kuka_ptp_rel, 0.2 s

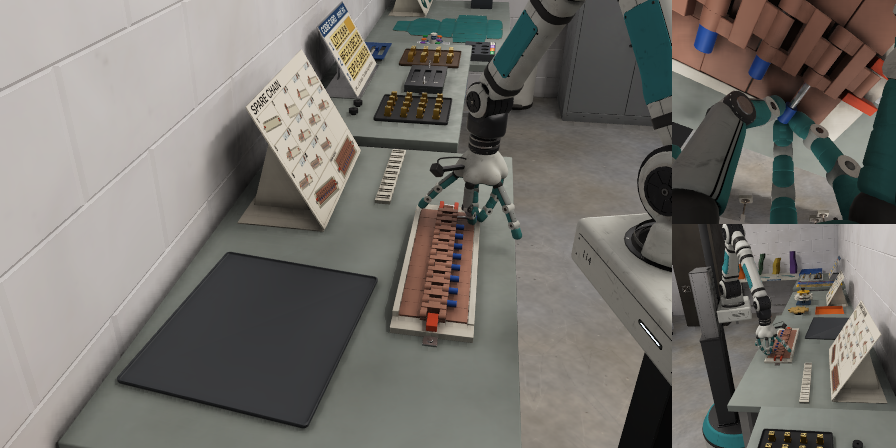R joints 69 25 122 2 32 62, 220 -412 32, 2 0 -100, -68 -73 -1, 8, tips 0 -12 147, 106 -34 135, 6 11 148, -8 9 148, -104 -34 136. Torso joints 712. Base. Camera 632 746 703, -9 -86 -50, -99 11 -2

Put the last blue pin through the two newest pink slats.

PTP_REL {A1 -0.29, A2 0.08, A3 -0.26, A4 0.59, A5 -0.29, A6 -0.19}
GRIP(0.0)
SET_thumb({thumb_x 0.0, thumb_y -0.9, thumb_z 0.9})
